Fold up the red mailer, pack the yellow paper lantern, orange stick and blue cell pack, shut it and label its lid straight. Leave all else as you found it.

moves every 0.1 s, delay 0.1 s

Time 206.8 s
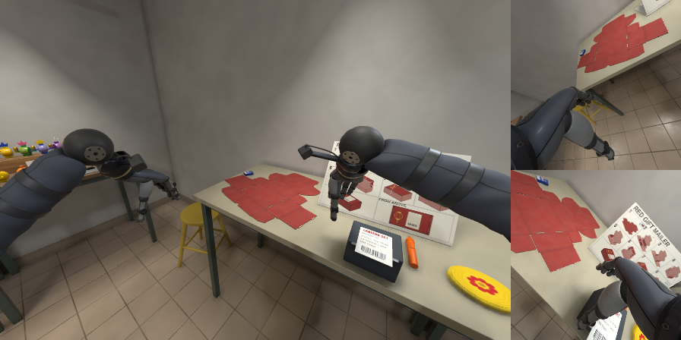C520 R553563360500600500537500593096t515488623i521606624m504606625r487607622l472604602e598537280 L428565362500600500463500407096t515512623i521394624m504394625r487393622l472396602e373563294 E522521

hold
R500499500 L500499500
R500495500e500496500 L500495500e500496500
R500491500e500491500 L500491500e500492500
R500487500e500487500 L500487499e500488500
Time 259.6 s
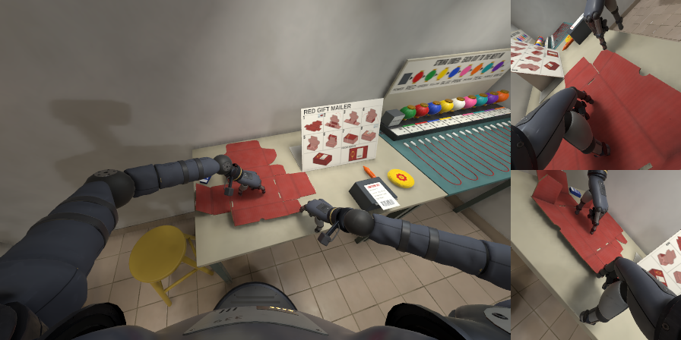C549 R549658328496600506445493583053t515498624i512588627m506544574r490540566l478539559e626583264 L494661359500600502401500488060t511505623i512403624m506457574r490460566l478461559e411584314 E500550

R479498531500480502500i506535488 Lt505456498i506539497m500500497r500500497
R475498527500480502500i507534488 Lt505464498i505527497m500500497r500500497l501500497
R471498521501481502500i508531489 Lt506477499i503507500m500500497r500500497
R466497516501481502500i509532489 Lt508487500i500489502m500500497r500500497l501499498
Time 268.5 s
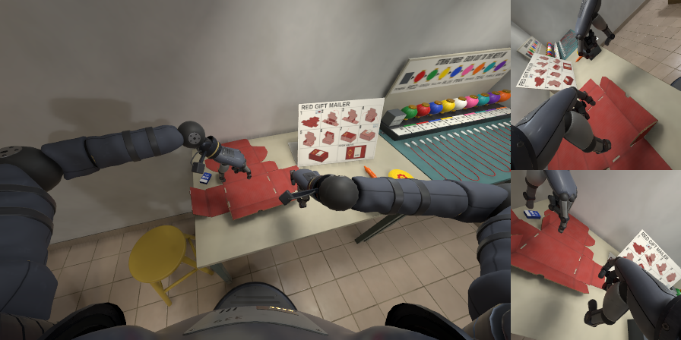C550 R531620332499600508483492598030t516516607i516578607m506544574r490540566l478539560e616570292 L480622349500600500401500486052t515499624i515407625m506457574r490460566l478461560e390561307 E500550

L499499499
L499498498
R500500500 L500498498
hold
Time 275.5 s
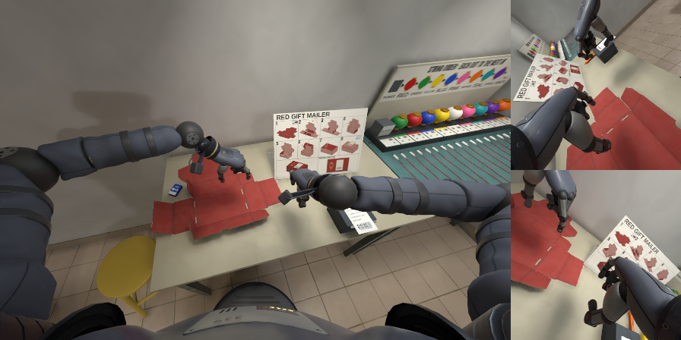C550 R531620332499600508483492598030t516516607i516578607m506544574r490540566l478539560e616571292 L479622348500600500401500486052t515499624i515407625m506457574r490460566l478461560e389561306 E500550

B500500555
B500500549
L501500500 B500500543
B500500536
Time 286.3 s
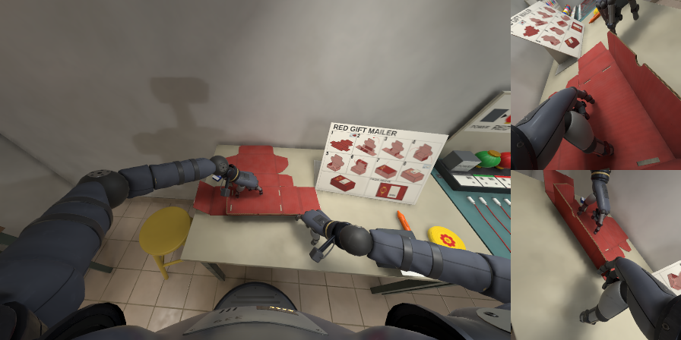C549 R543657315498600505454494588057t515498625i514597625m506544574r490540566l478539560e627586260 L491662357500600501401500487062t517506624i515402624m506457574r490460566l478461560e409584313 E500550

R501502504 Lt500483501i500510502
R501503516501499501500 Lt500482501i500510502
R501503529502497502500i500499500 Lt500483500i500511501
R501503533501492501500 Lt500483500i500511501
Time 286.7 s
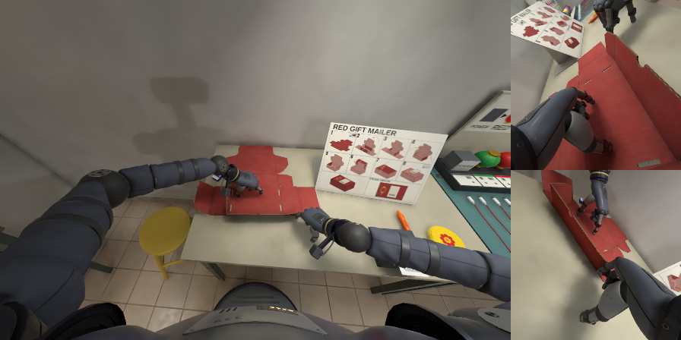C549 R543657319497600507453493588057t515498625i514596626m506544574r490540566l478539560e626586261 L491661357500600501401500487056t516502624i515404625m506457574r490460566l478461560e409584313 E500550

R500502533500487500500
R497502531500485500500 Lt500485500i500511501
R492501528500484501500i500502499e494491527 Lt500486500i501512501
R488501523500484500500e493489529
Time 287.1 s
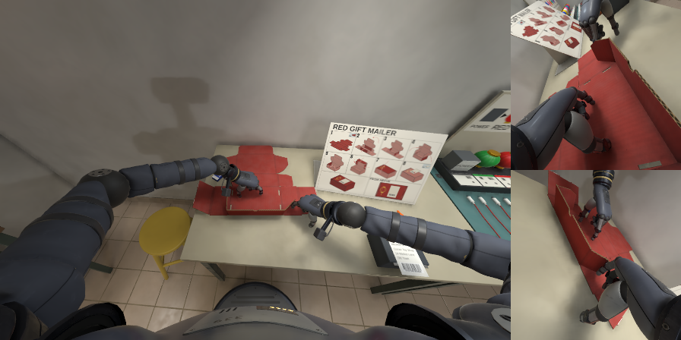C549 R542657332495600507436491577056t515498625i515594626m506544574r490540566l478539560e624584269 L491661357500600501401500487051t515497624i515405625m506457574r490460566l478461560e409583313 E500550

R486501519500483500500i501503499e491489529
R481502514499483500500e489493527 Lt500488501i500512502
R478501509499485500500e487496525 Lt500489501
R475501500499489500500e489501518 Lt500490501i500512501
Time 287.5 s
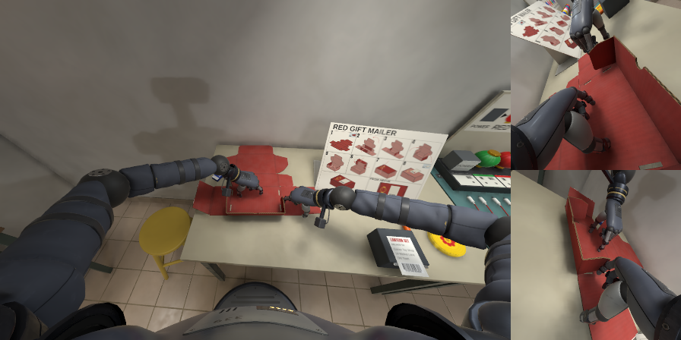C549 R535657338493600505419491558056t515498625i515595625m506544574r490540566l478539560e620580281 L492661357500600501401500487050t515496624i515406625m506457574r490460566l478461560e409583313 E500550

R474502491500493500500e491506510 Li501512501
R477502482500496500500e495511500
R482502477 Lt501491502i501512501
R489501485i500501500
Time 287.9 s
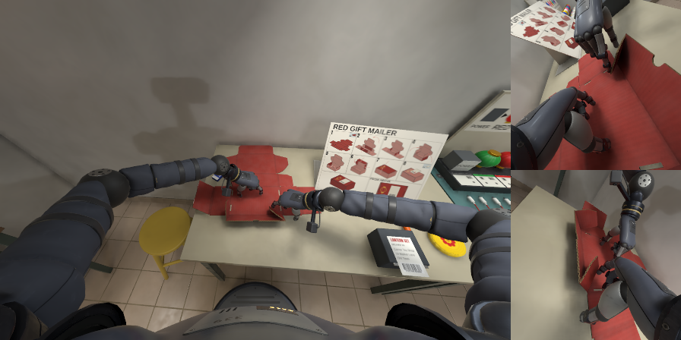C549 R525657332492600505414491550057t515498625i515596625m506544574r490540566l478539560e616582286 L492661357500600501401500486050t515497624i515407626m506457574r490460566l478461560e409583313 E500550

R496501496 Lt501492502i500513501
hold
R500502503i500499500
L493521498t502493500i500511500
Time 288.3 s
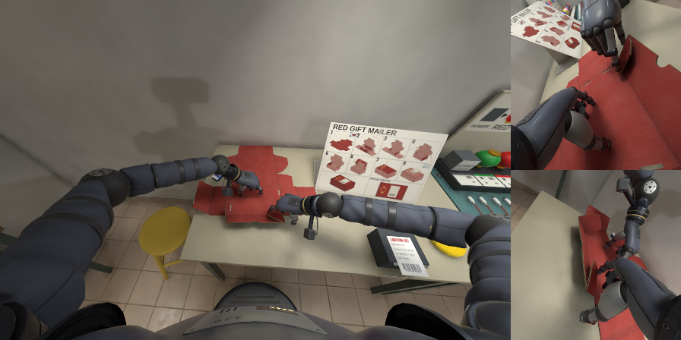C549 R523657329492600505414491550057t515498625i515597625m506544574r490540566l478539560e616585284 L492661357500600501401500486049t515497625i515409626m506457574r490460566l478461560e409583313 E500550

hold
Ri501499501
R500503502 Li500510501
Ri501498501 Lt503493500
R499502502
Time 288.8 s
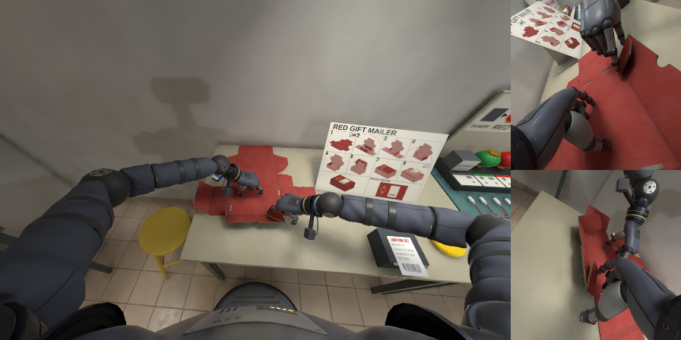C549 R523657329492600505414491550057t515498625i515597625m506544574r490540566l478539560e616585284 L492661357500600501401500487050t515498625i515409625m506457574r490460566l478461560e409583313 E500550

Lt503494500
Ri500498500
Ri500499500 Lt503495501
R506498512t500503500i500497500
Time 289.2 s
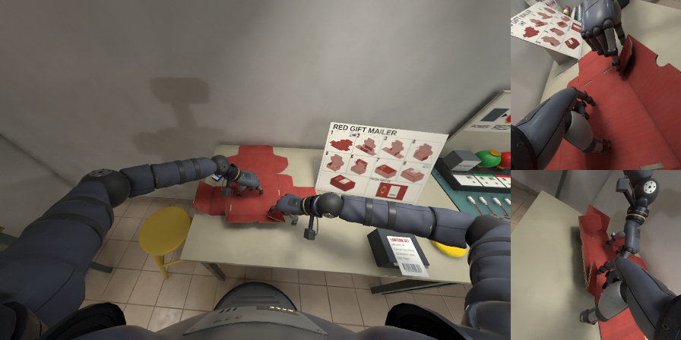C549 R523657329492600505414491550057t515498625i515596626m506544574r490540566l478539560e616585284 L492661357500600501401501487050t515497624i515408626m506457574r490460566l478461560e409583313 E500550

R515492527t500512501i500489501m500500498r500500498l501501498 Li500510500
R524483531499498500500t501522500i501479501m500500497r500500497l501500497 Lt503495501
R529473526500496500500t502535497i502466497m500500497r500500497l501500497 Li500509500
R535472519500493501500t502529495i502472495m500500497r500500497l501500497 Lt503495501i500509501
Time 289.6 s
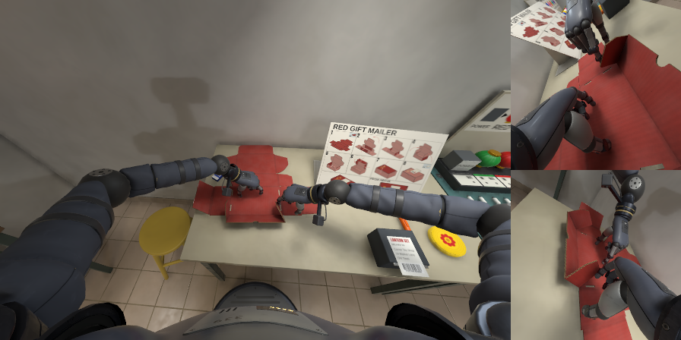C549 R531651338492600505413491548033t515514625i516580627m506544572r490540564l479539558e618578286 L492661357500600501401500487050t516498624i515409625m506457574r490460566l478461560e409583313 E500550

R538479514500490502500t500485498i499514495m500500503r500500503l500500502
R540488515501489503500t499479494i499516484 Li500508501
R540501518500487503500t499485486 Lt503496501
R537514521500486502500t501505491i500501499m500500501r499500500
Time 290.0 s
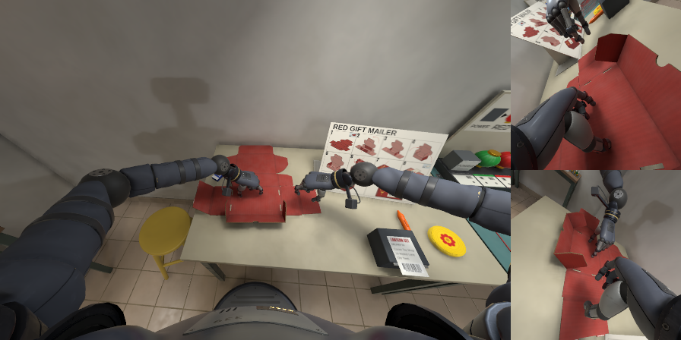C549 R549643344488599505407487535032t516513620i516577615m506544574r490540566l479539559e624569281 L492661358500600501401500487050t516498624i515408625m506457574r490460566l478461560e409583313 E500550

R531524522500487501500t499497497i499504500r499500500
R523532519500490500500t500501495i500500498
R511539512500494500500t499498494i500499492 Lt503497501
R503540506t499501495r501500500
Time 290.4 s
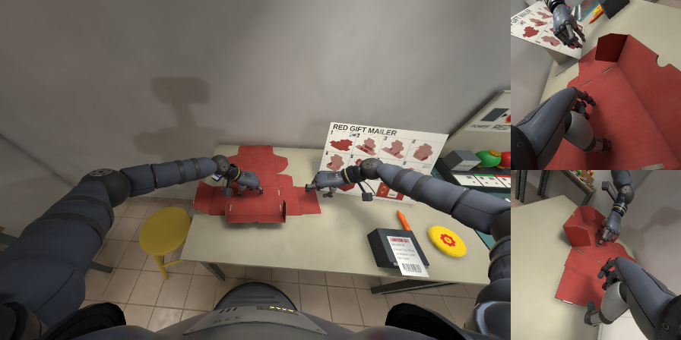C549 R561654351486599503403485519031t516515611i516578611m506544574r489540566l479539559e621576283 L492661357500600501401500487050t516498625i515409625m506457574r490460566l478461560e409583313 E500550

R499533503t500500498i500500498e490513506 Li500507501
R498522502500500499500
R499511502
hold
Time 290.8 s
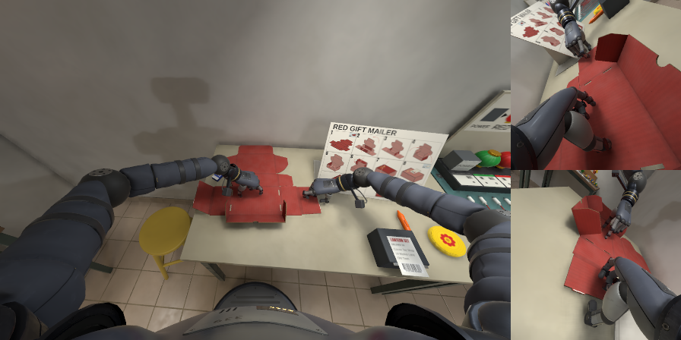C549 R561665352486599503403486518030t516516607i516578607m506544574r490540566l479539559e616583286 L492661358500600501401500487050t516498625i515409626m506457574r490460566l478461560e409583313 E500550

R499504502 Lt502498500
Li500506501
R497504502 L494521498t502499500
R493504501 L496521498
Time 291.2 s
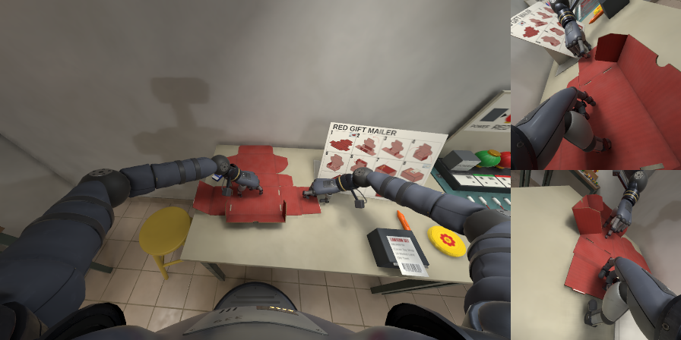C549 R561665352487599503403486518030t516516607i516578607m506544574r490540566l479539559e616583286 L492661358500600501401500487050t516498624i515409626m506457574r490460566l478461560e409583313 E500550

R489504501t501499500 L497521498
R490504501 Li499504500
R492504502
Li499502500
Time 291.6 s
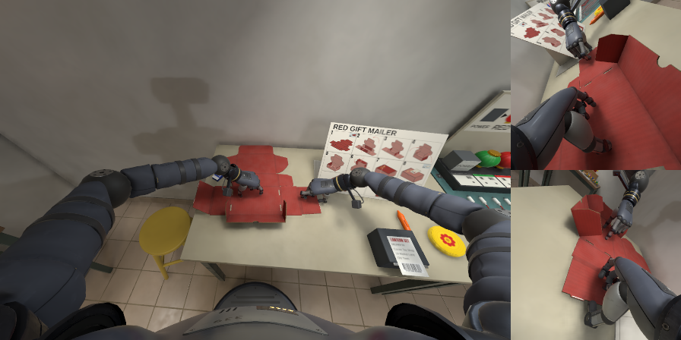C549 R559665352487599503403487518031t515514607i516578607m506544574r490540566l479539559e616583287 L493661358501600501401501487051t515500624i515411626m506457574r490460566l478461560e410584313 E500550

R494505501t501502499 Lt503496501i500501500
hold
Lt503495501i500499500
R495502501499500503500t501503499
R496496500500500508500 Li500498500
R497490500501499513500 Lt503494501
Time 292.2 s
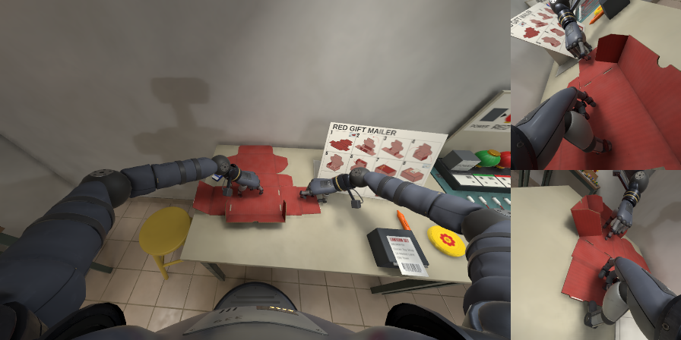C549 R558665352486599503403485518031t515515607i516578607m506544574r490540566l479539559e616583287 L492661358501600501401501487051t515500624i515411626m506457574r490460566l478461560e409584313 E500550

R496485500502500514500 Li499497500
R494482501502500514500t502503499 Li499497500
R491481501502500514500 Li499496500
R489482502502500514500t502503499
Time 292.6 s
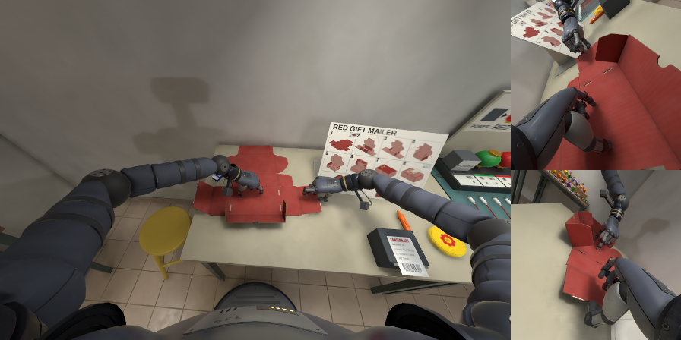C549 R558658351467594507407467517030t515516607i516578607m506544574r490540566l479539559e617586282 L492661358500600501401501487051t516499625i515410626m506457574r490460566l478461560e409584313 E500550

R487483501501500513500e499511492 Li499496500
R484485501501499512500t502502499e496515492 Lt503495500
R481488501501499511500e495515493 Li499495499
R479491502501500509500e494514495
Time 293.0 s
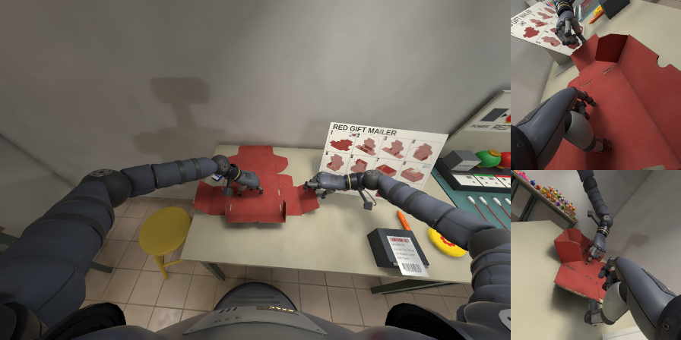C549 R553649351450586510415449515028t516518606i516578607m506544574r490540566l479539559e617589278 L492661358500600501401501487051t516499625i515410626m506457574r490460566l478461560e409584313 E500550

R476495502t501499500e493512497 Li499495499
R476498503499500500500t500499500
R476502503498500496500
R477505503498500492500t499499500
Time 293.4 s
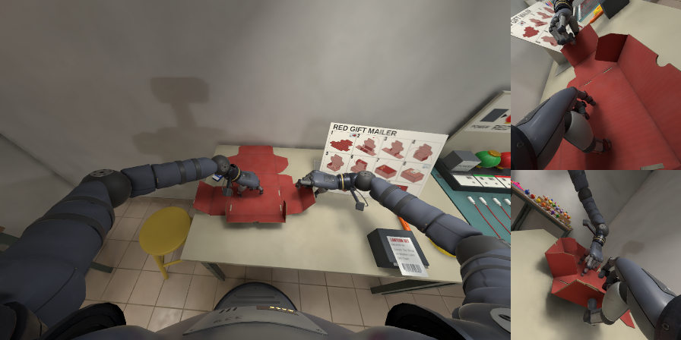C549 R545646351444582511419443514028t517518606i516578607m506544574r490540566l479539559e615594277 L492661358500600501401500487050t516498624i515408625m506457574r490460566l478461560e410584313 E500550

R476509503498500490500 Lt503496501
R479509503498501492500t499504499 Li499495500
R487506503498501497500r499499498 Li499494500
R495504503t500506498r499499499 L496520498
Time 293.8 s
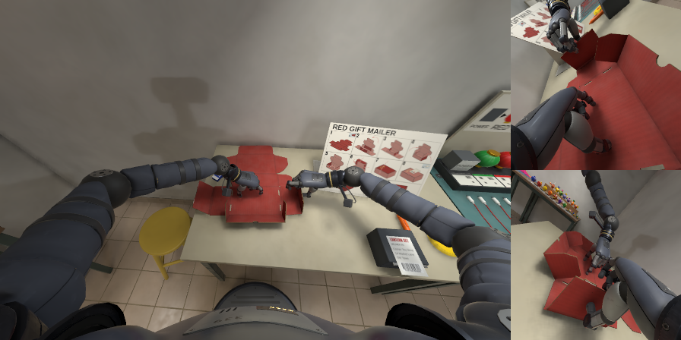C549 R536648351457590509411456515034t516512608i516578607m506544575r490541567l479539559e614592282 L492661358500600501401501487051t516499624i515409625m506457574r490460566l478461560e410584313 E500550

Rt500506497
Rt500506497 Lt502497501
Rm500498498
Rr501500500 Lt502498501
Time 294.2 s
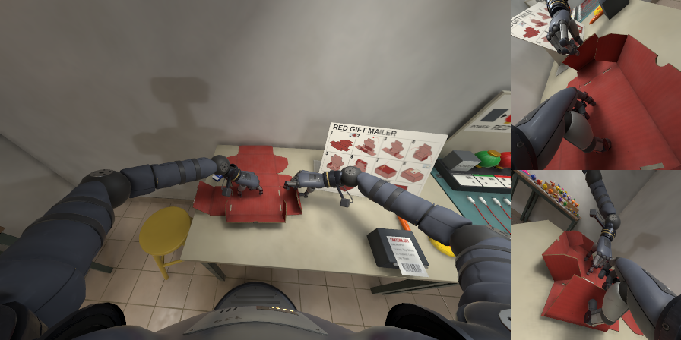C549 R535648351457590508411456515029t516517607i516578607m506544575r490540566l479539559e614592282 L492661358501600501401501487050t516498624i515408626m506457574r490460566l478461560e410584313 E500550

L496520497i499498499
R505499505499501497500t500499500 Li499499499
R517490510497504491500 L494520497i500499499
R523484519496507486500t500498500 L492520497i500500499
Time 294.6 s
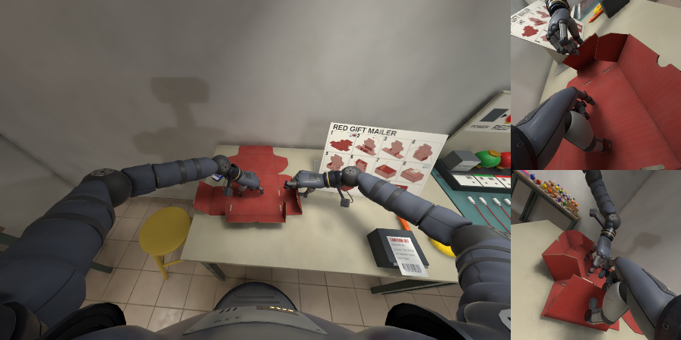C549 R536648351458591508411458516026t516519606i516578607m506543573r490540566l479539559e614591282 L492661358499600501401500487053t516498625i514405625m506457574r490460566l478461560e410583313 E500550

R514485531496509485500t499498500m500501501e502473519 Li500501500
R502492541496509487500t499498500e489482529
R493503548497508490500t499498500e476494534 Lt502499501i500503501
R489515548498507493500t500498500e468503534 L493520498i501504501
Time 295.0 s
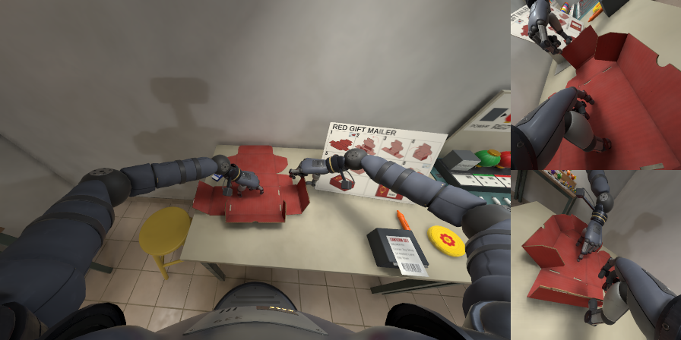C549 R543642363478597507407477529028t516517606i516578607m506543574r491540566l479539559e614581290 L492661358499600501401499486052t516497625i514404624m506457574r490460566l478461560e409583314 E500550

R489525540498505495500 Li501505501
R492533528499502497500 Lt502500500i501506501
R494540518
R496542510 Lt501501500i500507502
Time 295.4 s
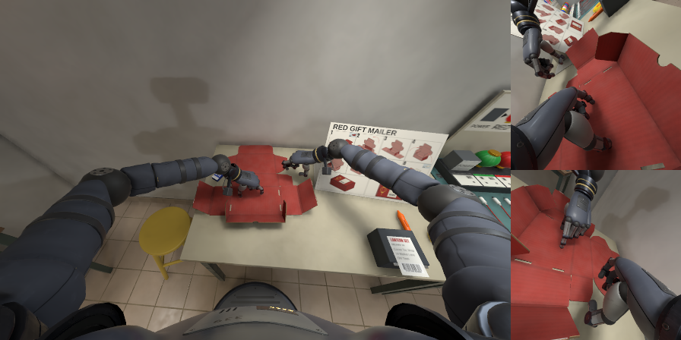C549 R540651379486599505408486537030t516516607i516578607m506544574r491540566l479539559e600585302 L492661358498600501401499486052t517497625i515404624m506457574r490460566l478461560e410583313 E500550

R497535506 Li500508502
R497524504 Lt500501500i500509502
R498513503500499499500
Li500509501
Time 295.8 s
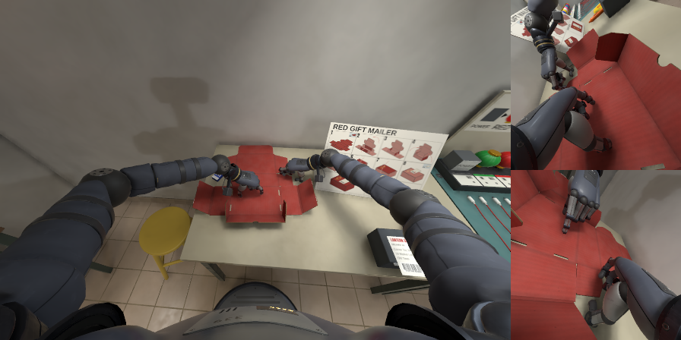C549 R538665381486599505408486536030t516516607i516578607m506544574r491540566l479539559e590593304 L492661358499600501401500487052t517498625i515405625m506457574r490460566l478461560e410583313 E500550

Li501510501
R500504502
R498504502 L493520497i501510501
R494504503 L494520497i501511500
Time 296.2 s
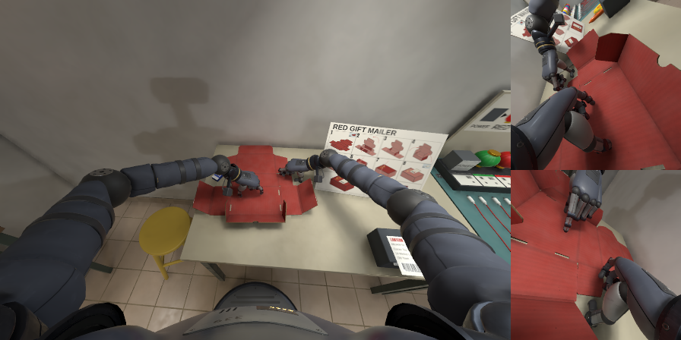C549 R538665381487599505408486536030t516516607i516578607m506544574r491540566l479539559e590592305 L492661358500600501401500486053t516499624i515405625m506457574r490460566l478461560e409583313 E500550

R490504503 L495520497
R489504503 L495520497i501511501
R492504502t501500500
R494505501500499501500
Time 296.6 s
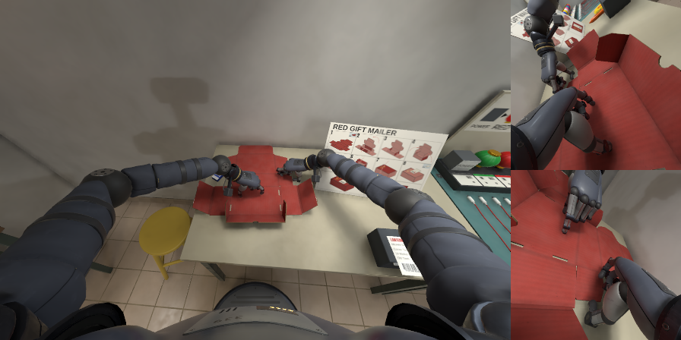C549 R536665382488599505408487536031t515515607i516578607m506544574r491540566l479539559e589593305 L493661358500600501401500486054t516501624i514408625m506457574r490460566l478461560e410584313 E500550

Lt501496501i502509501
hold
Lt501495501
R494503501500500503500t501502500 L492520497t501494501
R495497500502500508500
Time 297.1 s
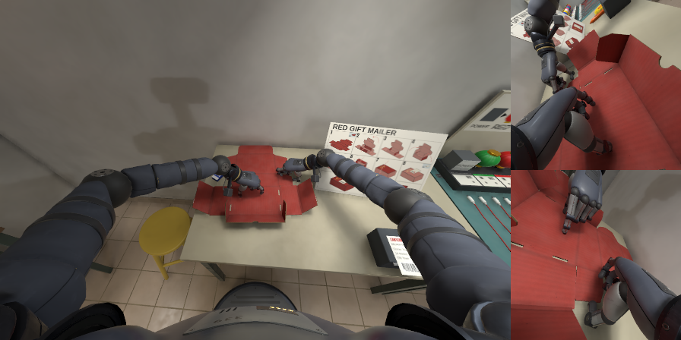C549 R536665382488599506407486535031t515515607i516578607m506544574r491540566l479539559e588593305 L493661358500600501401501486054t516502624i514408625m506457574r490460566l478461560e410584313 E500550

R495490499503500512500t502502499e510505490 Lt501493500
R495485499504500512500t503503499e512504490 L493520497i502508501
R492483500504500511500e509504491 Lt500492501
R488483500502499508500t504503498
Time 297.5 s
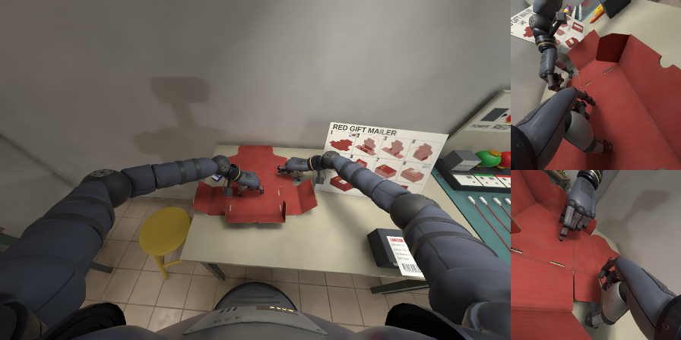C549 R535661381475596511410473534031t514515608i516578607m506544574r491540566l479539559e592594301 L492661358501600501401501486054t516502624i515408625m506457574r490460566l478461560e409584313 E500550

R484484500501499505500 Lt500491501
R479486501499500501500
R475491501498499497500t504502499
R476500501497496495500 Lt500490501
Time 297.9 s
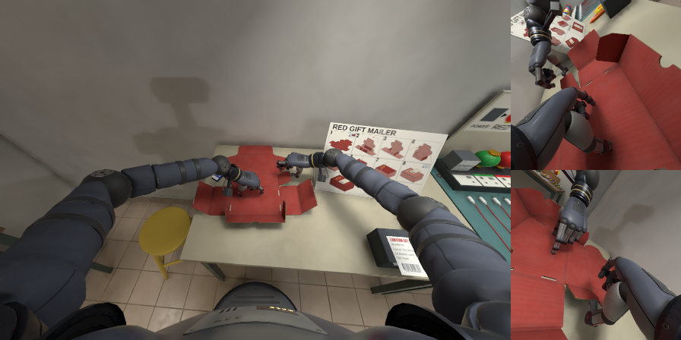C549 R531652382468594513412466533029t515517606i516578607m506544574r491540566l479539559e594593301 L492661358500600501401501486054t516501624i515408625m506457574r490460566l478461560e409584313 E500550

R479507501497493494500 Lt500490501
R480511501497492494500t502498501 Lt500490501
R479513501497492493500t501496501 Lt500490501i502510502
R473514502497493491500t500495502
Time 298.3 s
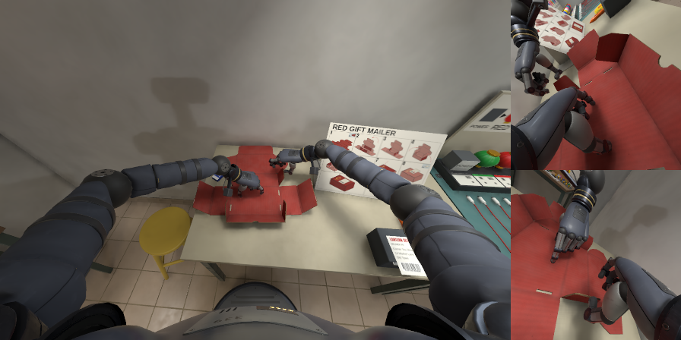C549 R524649382476597508407475527025t518521605i516578607m506544574r491540566l479539559e590589307 L492662358500600502401500486054t515500624i515407625m506457574r490460566l478461560e410584314 E500550

R469506505498495491500t500496501 L494520497t500489501
R470507504498496492500t499497501e472491516 Li502511501
R474512503498496494500t499499500 Li501511501
R477517503t498500500
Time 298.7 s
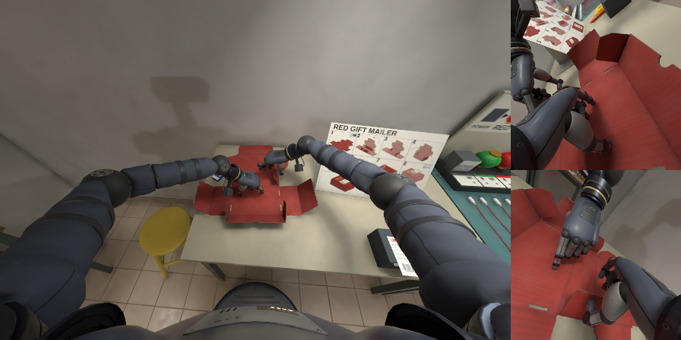C549 R512654381489599502402488519031t518515607i516578607m506544574r491540566l479539559e578587314 L493661358500600501401501486053t516500624i515406626m506457574r490460566l478461560e410584313 E500550

R481520503
R487521502t498501500 Lt499489501i501512500
R492518502
R496512503 Lt500488501
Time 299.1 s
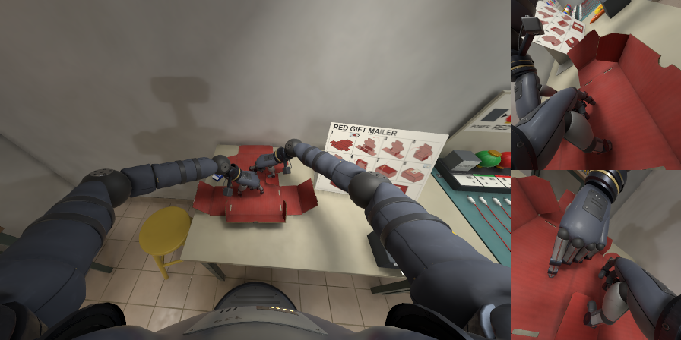C549 R504661381491600501402491517031t516515607i516578607m506544574r491540566l479539559e567589315 L493661358500600501401501486053t516500624i515407626m506457574r490460566l478461560e410584313 E500550

Rt500501499 Li502513501
hold
hold
R506492502t501506499i501493500 L493520497t500487501
